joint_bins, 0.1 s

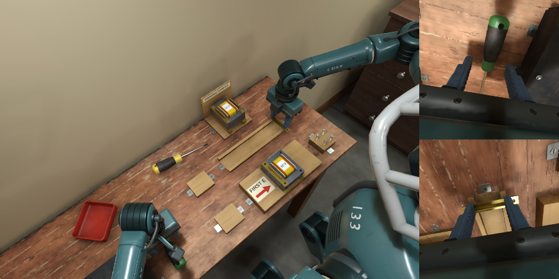R joints 98 41 -108 100 -86 76 -32, 472 -181 38, 1 1 -100, -100 1 -1, 49. L joints 91 77 -95 117 -90 87 -141, 380 346 59, -1 -1 -100, 1 100 -1, 54. Torso joints 290. Base. Camera 143 298 787, 47 -28 -84, -61 -78 -9

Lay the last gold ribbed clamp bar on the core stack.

137 127 127 140 133 131 140 93 128 128 128 128 128 128 128 126 128 128 128 128
